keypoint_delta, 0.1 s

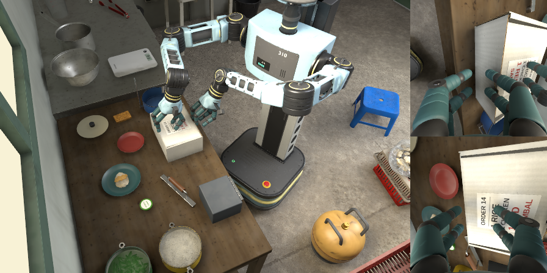R -148 902 816, -24 96 -11, 88 26 39, 53, tips 19 -36 131, 19 34 131, -19 35 131, -19 -36 131. L -23 944 881, -46 86 -21, -79 -50 -35, 22, tips 19 19 131, 19 -19 131, -19 -19 131, -19 19 131. Base. Camera 1012, 0 77 64, 100 0 0

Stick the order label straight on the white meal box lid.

R531503513496499500504501503t500499499i500504500m500502501r500499501 L500500500496498498503503501t500501500i500500500m500500500r500501500 B500500500
